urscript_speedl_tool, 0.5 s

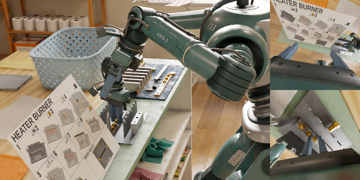R -108 752 1467, 0 100 0, -71 0 71, 21. L -92 477 1140, -46 88 11, 25 1 97, 110. Base. Camera 792, -2 40 92, 100 5 0

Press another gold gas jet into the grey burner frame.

speedl(in_tool([-0.006, 0.001, -0.065, 0.00, 0.00, 0.00]), a=5) # right
rq_move(207) # right
speedl(in_tool([0.000, 0.000, 0.000, 0.00, 0.00, 0.00]), a=5) # left
rq_move(0) # left
set_base([0.000, 0.000, 0.000])
